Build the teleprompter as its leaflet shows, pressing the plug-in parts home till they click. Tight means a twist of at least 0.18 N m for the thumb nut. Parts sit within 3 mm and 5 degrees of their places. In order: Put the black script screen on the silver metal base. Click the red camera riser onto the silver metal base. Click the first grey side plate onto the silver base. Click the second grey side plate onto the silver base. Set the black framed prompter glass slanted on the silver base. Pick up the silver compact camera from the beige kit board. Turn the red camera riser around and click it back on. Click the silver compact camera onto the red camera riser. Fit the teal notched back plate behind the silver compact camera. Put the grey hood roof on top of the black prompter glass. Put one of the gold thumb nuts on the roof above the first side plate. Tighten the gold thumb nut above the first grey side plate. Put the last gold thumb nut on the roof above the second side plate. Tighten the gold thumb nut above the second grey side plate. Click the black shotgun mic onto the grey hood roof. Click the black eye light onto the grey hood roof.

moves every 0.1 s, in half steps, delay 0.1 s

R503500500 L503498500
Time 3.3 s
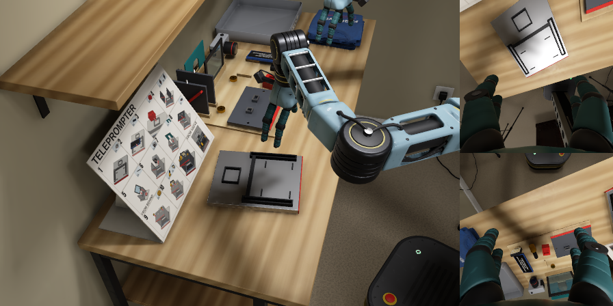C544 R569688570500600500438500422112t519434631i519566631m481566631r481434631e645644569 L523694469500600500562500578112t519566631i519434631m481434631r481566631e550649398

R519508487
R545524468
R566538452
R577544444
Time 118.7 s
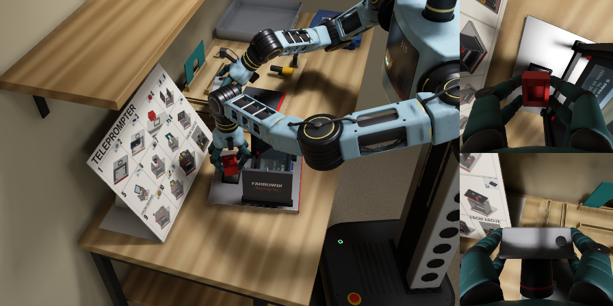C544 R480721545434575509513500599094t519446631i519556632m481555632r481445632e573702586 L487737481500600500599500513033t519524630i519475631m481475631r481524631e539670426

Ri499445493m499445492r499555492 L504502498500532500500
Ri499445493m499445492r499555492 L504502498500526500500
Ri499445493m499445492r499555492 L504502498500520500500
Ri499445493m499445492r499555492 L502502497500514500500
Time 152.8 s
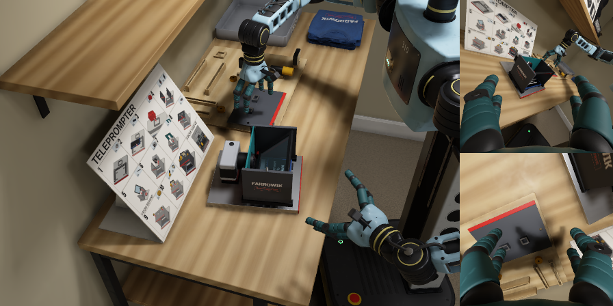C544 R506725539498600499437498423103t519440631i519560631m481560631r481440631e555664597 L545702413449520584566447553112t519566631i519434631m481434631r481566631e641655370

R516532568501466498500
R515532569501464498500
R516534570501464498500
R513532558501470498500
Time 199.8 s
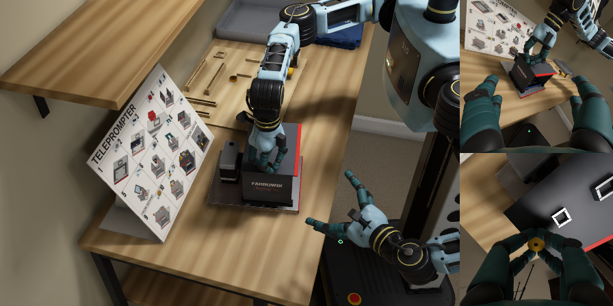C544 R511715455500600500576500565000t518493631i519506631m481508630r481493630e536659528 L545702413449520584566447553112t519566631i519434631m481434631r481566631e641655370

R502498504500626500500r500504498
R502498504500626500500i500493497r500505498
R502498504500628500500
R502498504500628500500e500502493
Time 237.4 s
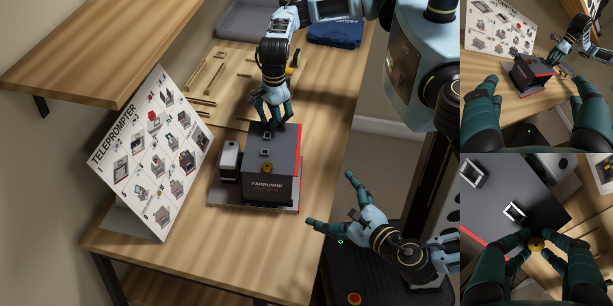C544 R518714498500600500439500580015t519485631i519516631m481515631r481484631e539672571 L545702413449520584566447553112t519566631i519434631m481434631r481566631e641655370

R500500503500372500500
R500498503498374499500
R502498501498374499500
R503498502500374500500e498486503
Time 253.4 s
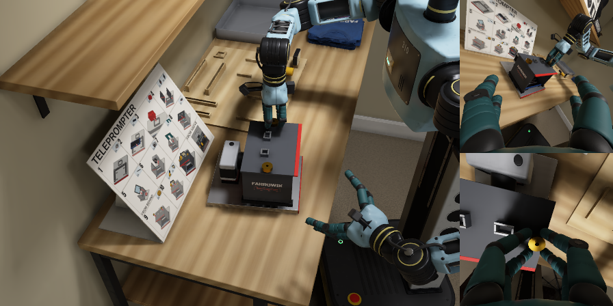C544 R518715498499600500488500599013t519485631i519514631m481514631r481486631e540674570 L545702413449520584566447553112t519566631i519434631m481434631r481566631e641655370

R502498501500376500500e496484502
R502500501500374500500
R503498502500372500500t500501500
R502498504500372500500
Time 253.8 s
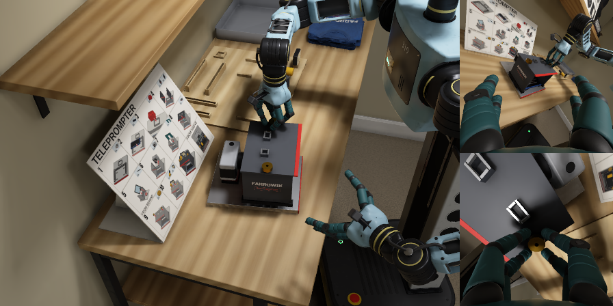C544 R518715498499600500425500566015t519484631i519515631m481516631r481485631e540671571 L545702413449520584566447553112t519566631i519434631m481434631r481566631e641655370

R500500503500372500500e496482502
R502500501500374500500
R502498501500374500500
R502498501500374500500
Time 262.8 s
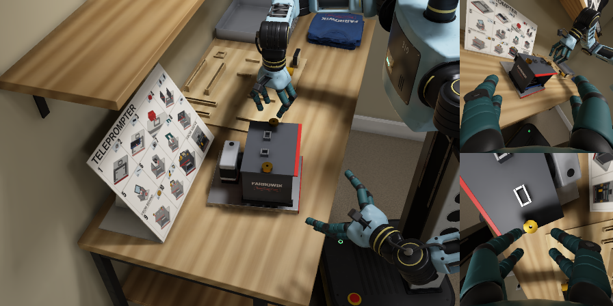C544 R518707504500600500415500553042t518471631i519529631m481529631r481471631e540664576 L545702413449520584566447553112t519566631i519434631m481434631r481566631e641655370

R506528578500460500500
R508536596501450498500
R509544612501442498500
R510548617501438498500
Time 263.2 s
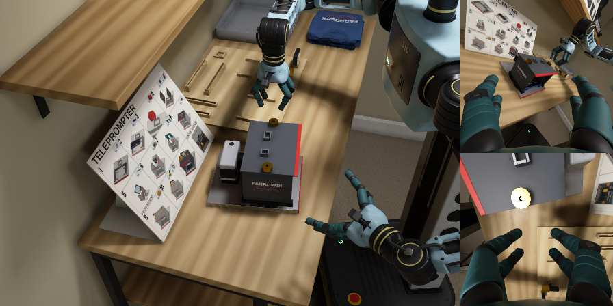C544 R519711516499600500406500534042t518471631i519529631m481529631r481471631e547665587 L545702413449520584566447553112t519566631i519434631m481434631r481566631e641655370

R510548617502440501500
R509546607502444501500
R509542597503450500500
R508538589503452500500
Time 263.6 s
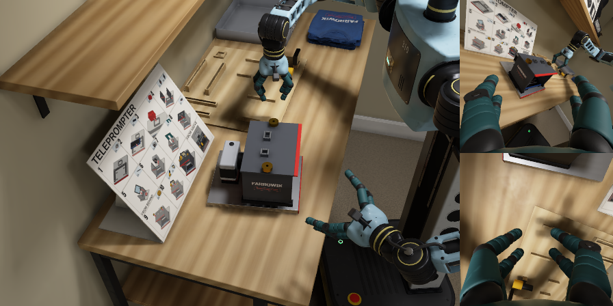C544 R520720536499600500400499498042t518471631i519529631m481529631r481471631e561665601 L545702413449520584566447553112t519566631i519434631m481434631r481566631e641655370

R508538589503452500500
R509538595502450501500
R510540603500446500500
R512538604500446500500
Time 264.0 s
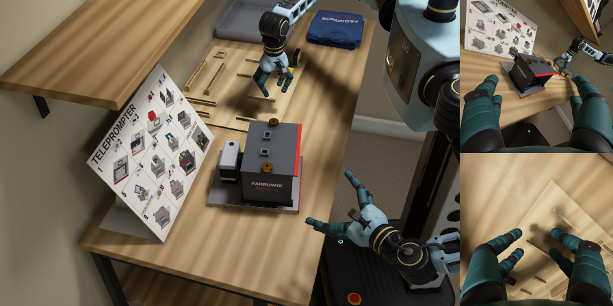C544 R521728555499600501407499464042t518471631i519529631m481529631r481471631e572663609 L545702413449520584566447553112t519566631i519434631m481434631r481566631e641655370

R513534603502448501500
R513528595502450501500
R515522589502454501500
R517518583502458501500
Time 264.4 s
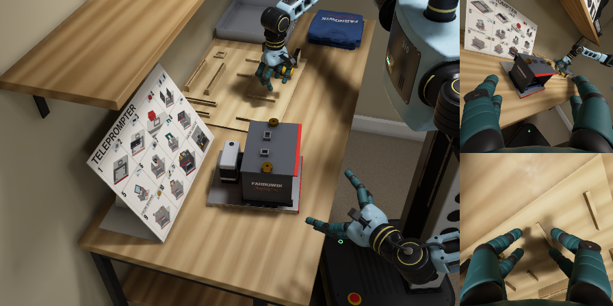C544 R523733570499600500421499439042t518471631i519529631m481529631r481471631e584660613 L545702413449520584566447553112t519566631i519434631m481434631r481566631e640655370

R519512577502460501500
R519506573503464500500
R520498568502466501500
R523492571500466500500
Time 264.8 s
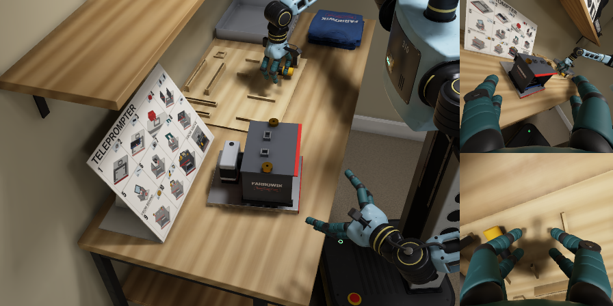C544 R526736585498600501438499421042t518471631i519529631m481529631r481471631e592656615 L545702413449520584566447553112t519566631i519434631m481434631r481566631e640655370

R527488573500464500500
R530486575502464501500
R526486570502466501500
R518492550502476501500
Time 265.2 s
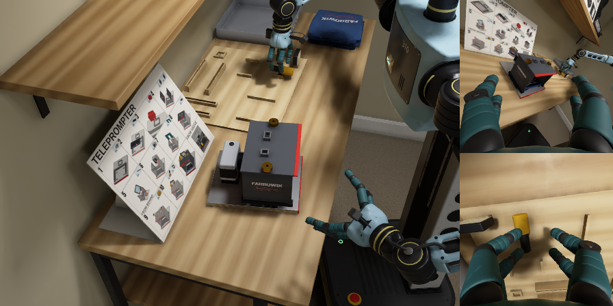C544 R531734599497600500459499409042t518471631i519529631m481529631r481471631e600651616 L545702413449520584566447553112t519566631i519434631m481434631r481566631e640655370

R510498527
R504502508501496498500
hold
R501500498
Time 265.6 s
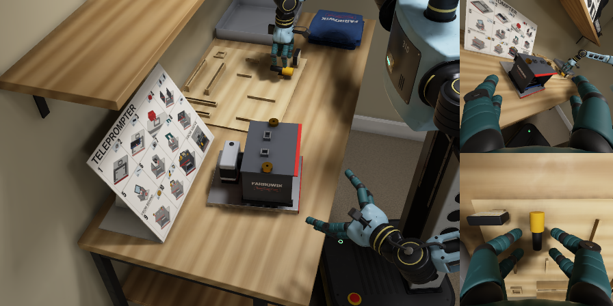C544 R532734604497600500467499406042t518471631i519529631m481529631r481471631e603649616 L545702413449520584566447553112t519566631i519434631m481434631r481566631e640655370

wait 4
R501500498
hold
hold
R501498498
hold
hold
R500520500502500504500
R500540500503500507500
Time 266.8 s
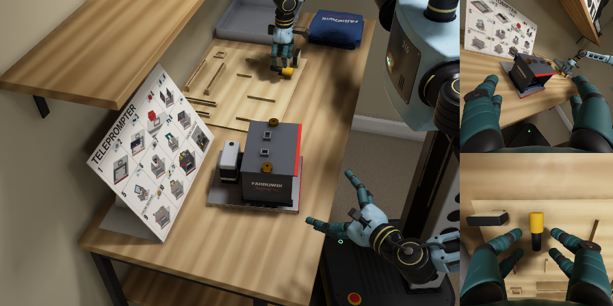C544 R532734603498600501467500406042t518471631i519529631m481529631r481471631e603649616 L545702413449520584566447553112t519566631i519434631m481434631r481566631e640655370

R501552498
R500550500
R500534500
hold
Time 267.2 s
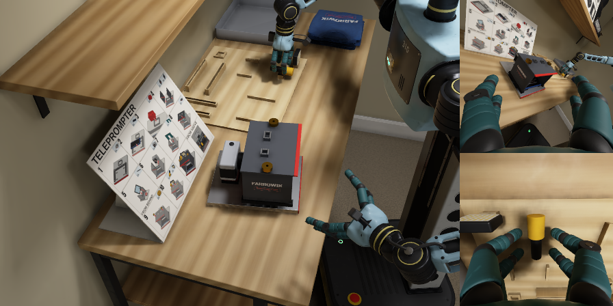C544 R532740603495600502467500406042t518471631i519529631m481529631r481471631e601651616 L545702413449520584566447553112t519566631i519434631m481434631r481566631e640655370

hold
hold
Rt500505500i500495500m500495500r500505500
hold
Rt500505500i500495500m500495500r500505500
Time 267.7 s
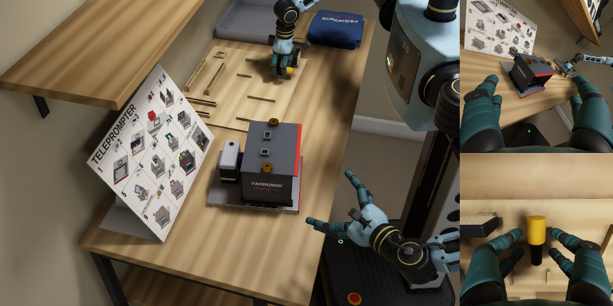C544 R532744603495600502467500406042t518471631i519529631m481529631r481471631e600651616 L545702413449520584566447553112t519566631i519434631m481434631r481566631e640655370

Rt500505500i500495500m500495500r500505500
Rt500505500i500495500m500495500r500505500
Rt500505500i500495500m500495500r500505500
Rt500502500i500495500m500495500r500505500
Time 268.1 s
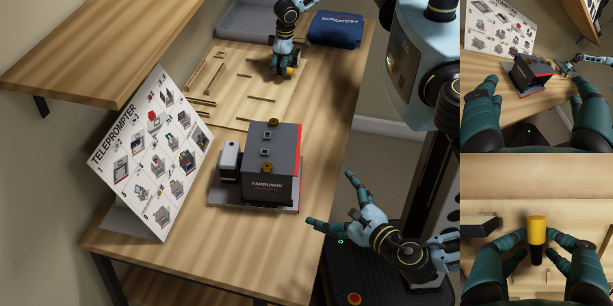C544 R532744603495600502467500406028t518479631i519523631m481522631r481478631e600651616 L545702413449520584566447553112t519566631i519434631m481434631r481566631e640655370

Rt500499500i500500499m500495500r500505500
Rm500495500r500505500
Rm500495500r500505500
Rt500507498i500490498m500492497r500509497
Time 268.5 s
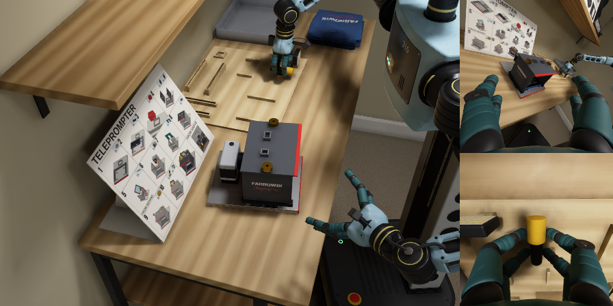C544 R532744603495600502467500406027t518478631i519522631m481517631r481482631e600651616 L545702413449520584566447553112t519566631i519434631m481434631r481566631e640655370

Rt500519493i500472489m500475487r500526487
Rt500528486i500459477m500461474r500539474
Rt500530484i500458472m500459470r500542469
R501496498
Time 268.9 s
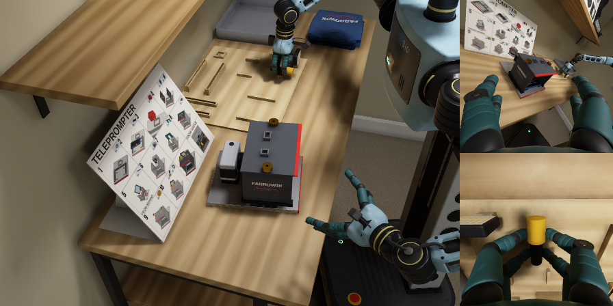C544 R532744603495600502467500406022t518481630i519519630m481515631r481485631e600651616 L545702413449520584566447553112t519566631i519434631m481434631r481566631e640655370

R503482500t500528485i500458472r500540471
R501464498
R501450496
R500448490e519496501
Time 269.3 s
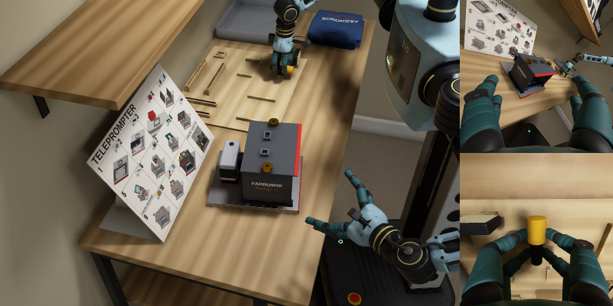C544 R532741603495600502467500406021t518482630i519519630m481515631r481485630e601650616 L545702413449520584566447553112t519566631i519434631m481434631r481566631e640655370

R494454471500498500500
R489462450
R485468428498496499500
R483470417
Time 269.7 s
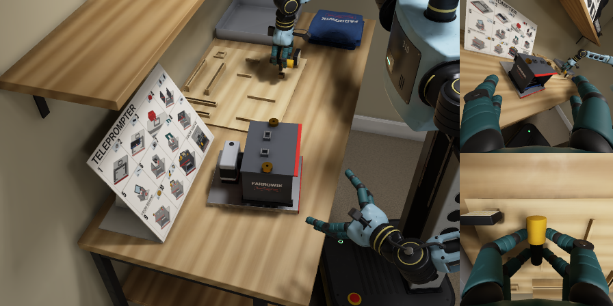C544 R531733599495600502467500406021t518482630i519519630m481515631r481485630e603650616 L545702413449520584566447553112t519566631i519434631m481434631r481566631e640655370

R483472410498496499500
R482472408500496500500
R483474407498496499500
R483472407498496499500
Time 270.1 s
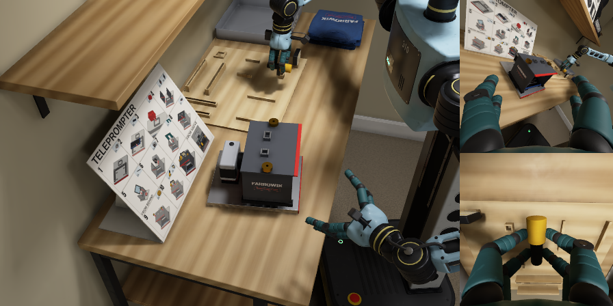C544 R528728584495600502469500405021t518482630i519519630m481515631r481485630e596653616 L545702413449520584566447553112t519566631i519434631m481434631r481566631e640655370

R480472407498496499500
R480472407
R482472408498496499500
R483472407498496499500
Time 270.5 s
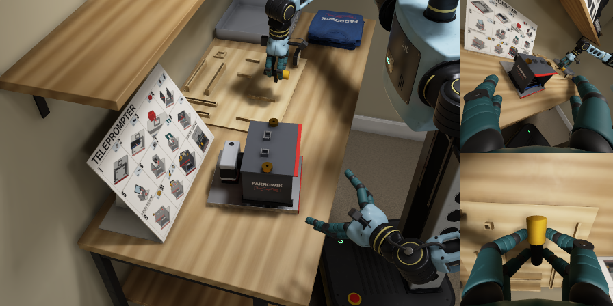C544 R524723567496600501471500404021t518482630i519519630m481515631r481485630e585657614 L545702413449520584566447553112t519566631i519434631m481434631r481566631e641655370

R483472407500496500500
R483472407500496500500
R483472407500496497500e420514458
R482472408498496499500
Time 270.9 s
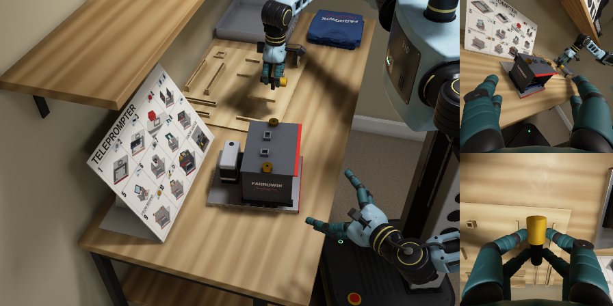C544 R521718550497600501474500404021t518482630i519519630m481515631r481485630e572662608 L545702413449520584566447553112t519566631i519434631m481434631r481566631e641655370

R483472410498496499500
R483472410500496500500t500528486i500457471r500540472
R482470404498496499500
R480468397498496499500
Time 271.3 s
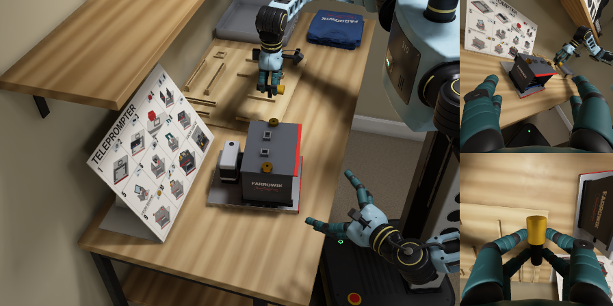C544 R517713534498600501476500403021t518482630i519519630m481515631r481485630e558664599 L545702413449520584566447553112t519566631i519434631m481434631r481566631e641655370

R480466387498494499500
R479464382
R480466383499494502500e437484396
R483470392499496502500
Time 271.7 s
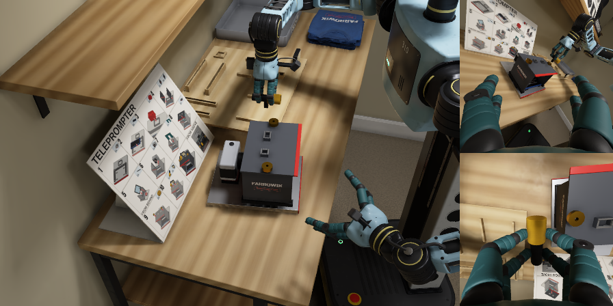C544 R514708517499600501478501402021t518482630i519519630m481515631r481485630e544664583 L545702413449520584566447553112t519566631i519434631m481434631r481566631e641655370

R487474405497496500500
R490478417
R493482431497498500500
R495488438499498502500
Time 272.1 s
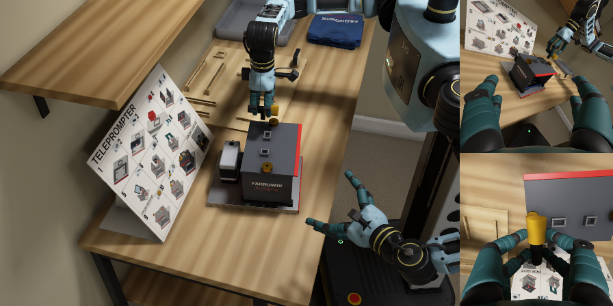C544 R510702496500600501481501402021t518482630i519519630m481515631r481485630e536662567 L545702413449520584566447553112t519566631i519434631m481434631r481566631e641655370

R498490430499496502500
R503490416
R506494409
R507498411500498500500
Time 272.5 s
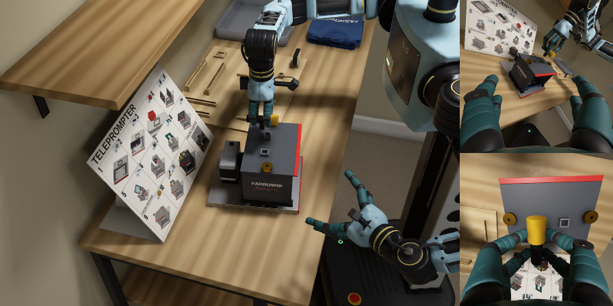C544 R509701483500600501483501402021t518482630i519519630m481515631r481485630e533660554 L545702413449520584566447553112t519566631i519434631m481434631r481566631e641655370

R505508435
R505516459497498500500
R503520482i500457470
R502518497
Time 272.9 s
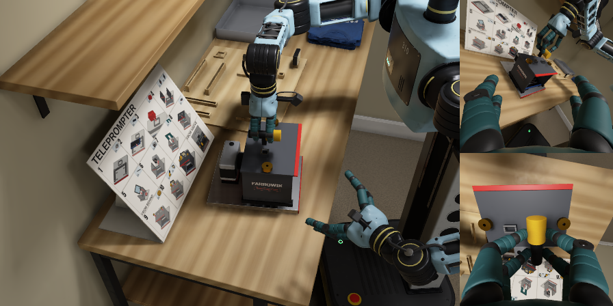C544 R510702470500600501484501401021t518482630i519519630m481515631r481485630e533660541 L545702413449520584566447553112t519566631i519434631m481434631r481566631e641655370

hold
hold
R502500501
hold
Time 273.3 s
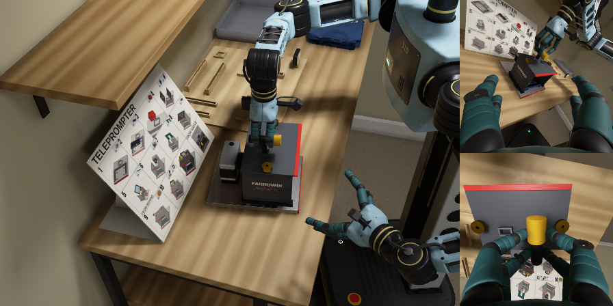C544 R510704469500600500484500401021t518482630i519519630m481515631r481485630e533661541 L545702413449520584566447553112t519566631i519434631m481434631r481566631e641655370

hold
hold
hold
R502498504
R504498505
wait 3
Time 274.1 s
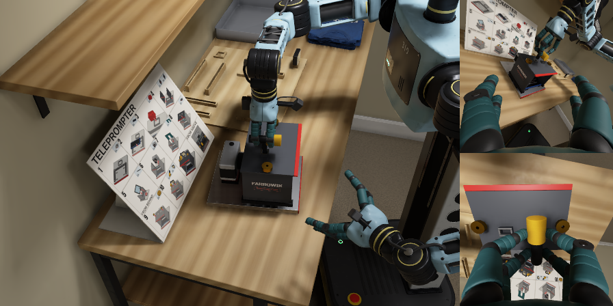C544 R510704469500600500484500401021t518482630i519519630m481515631r481485630e533661542 L545702413449520584566447553112t519566631i519434631m481434631r481566631e641655370

R502506501
R503512502496498502500t500527487i500457469r500539473
R503518502e500506507
R502518504e500502507
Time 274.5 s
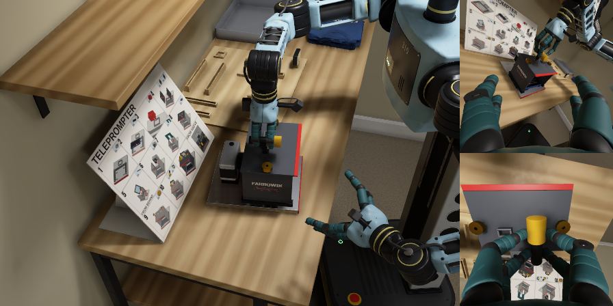C544 R510706469499600499484499401021t518482630i519519630m481515631r481485630e533662542 L545702413449520584566447553112t519566631i519434631m481434631r481566631e641655370

hold
hold
hold
hold
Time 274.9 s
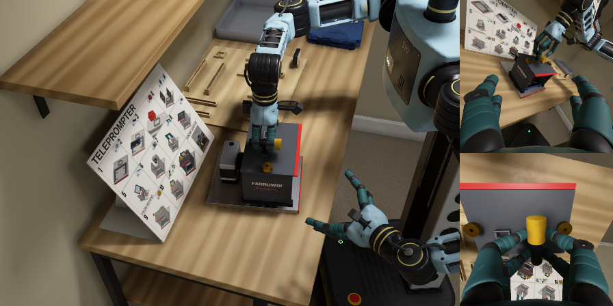C544 R510708469499600498485498401021t518481630i519519630m481515631r481485630e533662543 L545702413449520584566447553112t519566631i519434631m481434631r481566631e641655370

hold
R502504501
R502508501
R502512501
R502512504
R502512504
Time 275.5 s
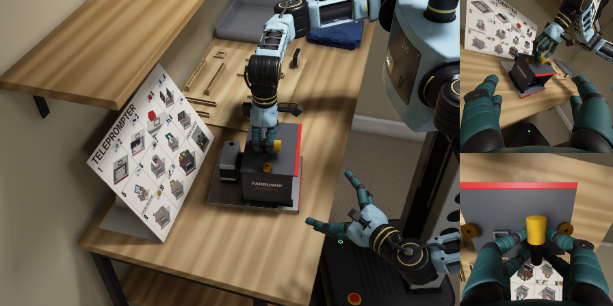C544 R510709469499600498485498401021t518481630i519519630m481515630r481485630e534662543 L545702413449520584566447553112t519566631i519434631m481434631r481566631e641655370

R503516502
R502522501
R500526503
Rt500529485i500458473m500460471r500540471
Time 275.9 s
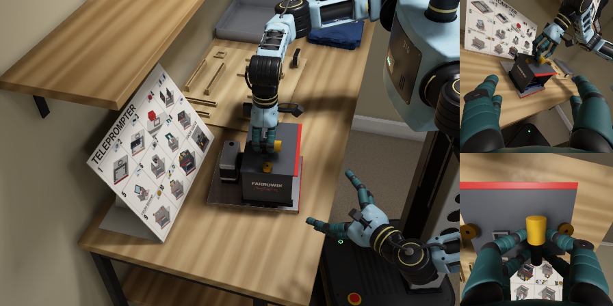C544 R510709469499600498485498401021t518481630i519519630m481515630r481485630e534663543 L546702413449520584566447553112t519566631i519434631m481434631r481566631e640655370

R500522503
R500512503
R500502503
R500496503
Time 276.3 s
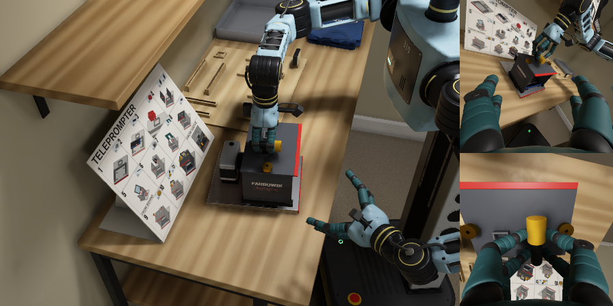C544 R510709469499600498485498401021t518482630i519519630m481515630r481485630e534663543 L546702413449520584566447553112t519566631i519434631m481434631r481566631e640655370

R500492503
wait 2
R502492504
R502490504
R500490503500502500500
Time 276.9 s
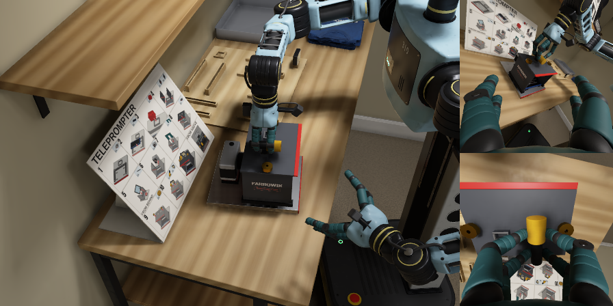C544 R510709469499600498485498401021t518482630i519519630m481515630r481485630e534663543 L545702413449520584566447553112t519566631i519434631m481434631r481566631e641655370

hold
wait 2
R500494503t500515494i500476490m500477489r500523489
R500496503t500501500i500501500m500501500r500501500
Rt500498500i500502500m500502500r500498500
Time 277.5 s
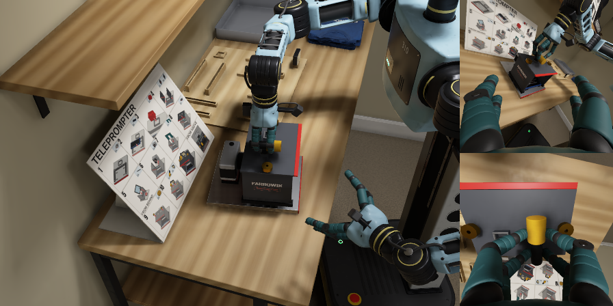C544 R510709469499600498484498401022t518481630i519520631m481516631r481485631e534663543 L545702413449520584566447553112t519566631i519434631m481434631r481566631e641655370

R502494501t500496500i500504500m500504500r500496500
R502484501t500493500i500506500m500509500r500490500
R502472504t500492501i500506500m500509500r500490500
R504460512500498500500t500496501i500503500
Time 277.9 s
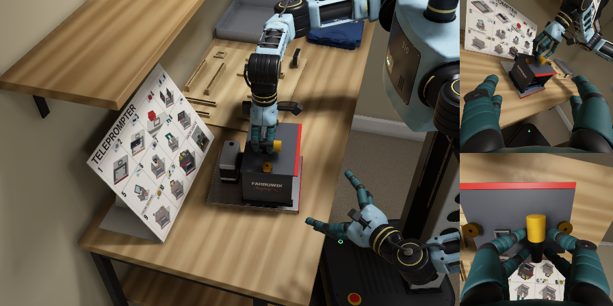C544 R510707469499600498484498401033t518475630i519525631m481522631r481479631e534662543 L545702413449520584566447553112t519566631i519434631m481434631r481566631e641655370

R504458525500494500500m500503500
R506476553500486500500
R510502583500480500500
R510520603500476500500
